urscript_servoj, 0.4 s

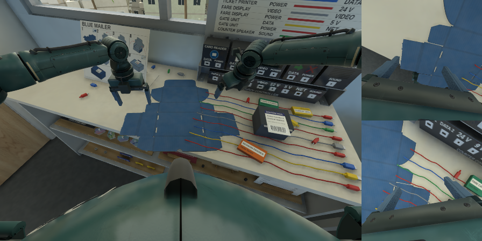R joints 105 35 -123 85 89 -51 27, 600 -206 867, 37 5 -93, 39 -91 10, 110. L joints 89 35 -96 79 92 -82 44, 541 188 858, -1 -4 -100, 0 -100 4, 110. Torso joints 333. Base. Head 0 50. Camera 106 0 1257, 64 0 -77, 0 -100 0
servoj([1.8379, 0.6194, -2.1415, 1.4884, 1.5593, -0.8890, 0.4760]) # right
rq_move(0) # right
servoj([1.5491, 0.6098, -1.6721, 1.3856, 1.6042, -1.4339, 0.7748]) # left
rq_move(0) # left
set_torso([0.333])
set_base([0.000, 0.000, 0.0000])
set_head([0.0000, 0.8715])

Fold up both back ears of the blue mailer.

servoj([1.8117, 0.5692, -2.1024, 1.4018, 1.8661, -1.1729, 0.6849]) # right
servoj([1.5493, 0.6103, -1.6719, 1.3866, 1.6043, -1.4338, 0.7754]) # left
set_base([0.000, 0.000, 0.0001])
